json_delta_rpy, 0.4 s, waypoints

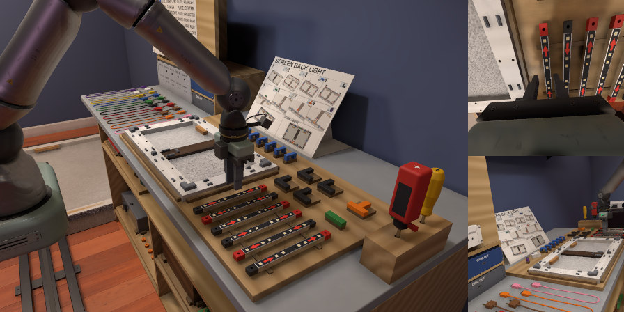R 518 -217 75, 0 0 -100, 0 -100 0, 30. Camera 133 -839 502, 47 76 -44, 85 -53 0

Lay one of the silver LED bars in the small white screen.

{"arm": {"position": {"x": 0.1, "y": -4.5, "z": -17.2}}}
